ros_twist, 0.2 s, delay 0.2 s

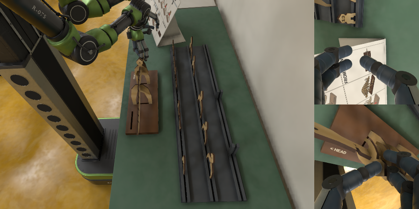R 316 141 143, 7 -43 -90, 61 -70 38, 0, tips 0 12 134, 12 32 147, -12 22 151. L 375 411 137, 50 1 -87, -87 -1 -50, 11, tips 0 -1 140, 12 -29 147, -12 -29 147. Base. Camera 451 -653 810, -6 59 -80, 100 0 -7

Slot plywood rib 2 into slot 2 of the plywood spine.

right_twist: {linear: {x: 0.000, y: 0.000, z: 0.000}, angular: {x: 0.00, y: 0.00, z: 0.00}}
right_gripper: {position: 0.017}
right_thumb: {thumb_x: 0.000, thumb_y: 0.006, thumb_z: -0.007}
right_index: {index_x: 0.000, index_y: 0.000, index_z: 0.000}
right_middle: {middle_x: 0.000, middle_y: -0.004, middle_z: -0.007}
left_twist: {linear: {x: 0.000, y: 0.000, z: 0.000}, angular: {x: 0.00, y: 0.00, z: 0.00}}
left_gripper: {position: 0.011}
left_thumb: {thumb_x: 0.000, thumb_y: 0.000, thumb_z: 0.000}
left_index: {index_x: 0.000, index_y: 0.000, index_z: 0.000}
left_middle: {middle_x: 0.000, middle_y: 0.000, middle_z: 0.000}
cmd_vel: {linear: {x: 0.000, y: 0.000}, angular: {z: 0.00}}
